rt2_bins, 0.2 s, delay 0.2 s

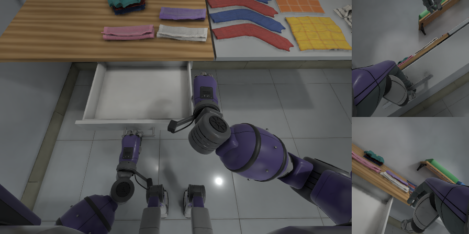R 438 -73 852, 50 -5 -87, 86 -8 50, 40, tips 15 20 125, 21 74 126, 4 74 125, -13 75 122. L 328 152 676, 62 0 -79, -79 0 -62, 0, tips 17 -46 122, 21 -58 127, 5 -49 125, -13 -52 122. Base. Head 0 66. Camera 158 0 1262, 41 0 -91, 0 -100 0

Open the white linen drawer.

0 128 128 128 128 128 128 150 128 128 128 128 128 128 128 128 128 128 128 128 134 129 128 128 128 128 255 128 128 128 128 128 128 128 128 128 128 128 128 128 128 128 128 128
